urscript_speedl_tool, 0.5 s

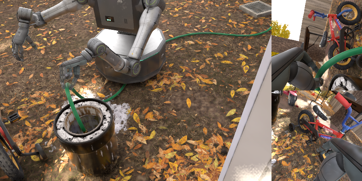R -767 808 1282, 0 100 0, -40 0 -92, 114, tips 18 -13 147, 25 124 148, 5 125 149, -15 125 145, -33 123 122. L -394 739 850, -19 69 -70, 94 34 8, 6, tips 19 -38 148, 19 -71 150, 8 -53 75, -12 -51 67, -26 -50 61. Camera 1205, -5 68 73, 100 7 0

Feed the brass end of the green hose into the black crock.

speedl(in_tool([0.000, 0.000, 0.000, 0.00, 0.00, 0.00]), a=5) # right
rq_move(0) # right
set_thumb([0.000, 0.000, 0.000]) # right
set_index([0.000, 0.000, 0.000]) # right
set_middle([0.000, 0.000, 0.000]) # right
set_ring([0.000, 0.000, 0.000]) # right
set_little([0.000, 0.000, 0.000]) # right
speedl(in_tool([0.011, 0.070, 0.107, 0.00, 0.00, 0.00]), a=5) # left
rq_move(255) # left
set_thumb([0.000, 0.000, 0.000]) # left
set_index([0.000, 0.000, 0.000]) # left
set_middle([0.000, 0.000, 0.000]) # left
set_ring([0.000, 0.000, 0.000]) # left
set_little([0.000, 0.000, 0.000]) # left
